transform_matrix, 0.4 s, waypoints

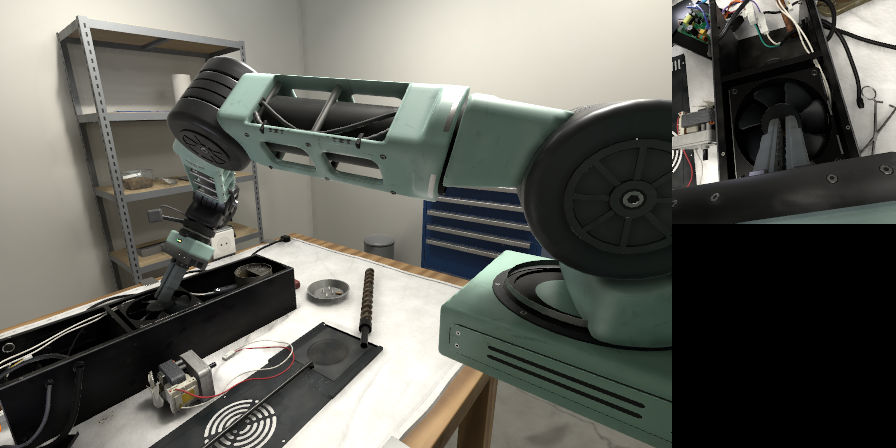R 870 -10 119, 2 61 -79, 100 -2 0, 6. Camera 194 217 436, 65 -70 -28, -74 -67 -3
matrix: 0.017 1.000 0.015 0.870 0.789 -0.023 0.614 -0.010 0.614 0.001 -0.789 0.119; gripper: 0.006

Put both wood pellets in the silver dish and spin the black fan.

matrix: 0.017 1.000 0.016 0.870 0.789 -0.024 0.613 -0.022 0.614 0.002 -0.790 0.154
